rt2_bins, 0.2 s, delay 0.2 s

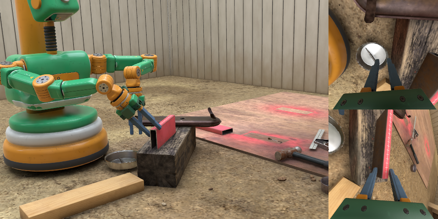R 473 167 187, 22 63 -75, 66 46 59, 35. L 280 217 133, 8 -5 -100, 66 75 2, 22. Camera 1535 -559 537, -79 58 -21, 60 80 -5

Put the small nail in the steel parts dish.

0 128 128 128 128 128 128 152 134 151 148 131 132 101 184
